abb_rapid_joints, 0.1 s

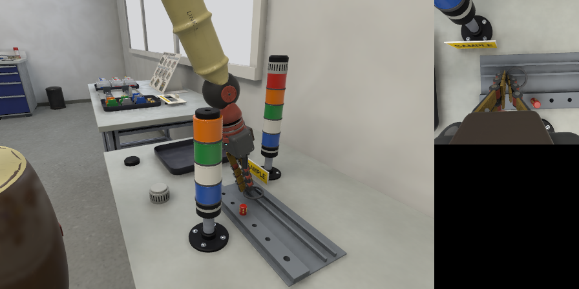R joints 24 23 43 88 3 8 -5, 595 -246 43, 28 -12 -95, -37 -93 0, 4. Torso joints 211. Camera 93 -549 405, 71 58 -39, 64 -77 1
MoveAbsJ [23.7,22.6,43.0,88.4,2.9,7.8,-4.6], vmax, fine, tool0;
g_MoveTo 4.2;
Set_torso [211.5];

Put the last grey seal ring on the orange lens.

MoveAbsJ [23.9,17.3,41.0,91.4,2.2,12.1,-4.0], vmax, fine, tool0;
g_MoveTo 0.0;
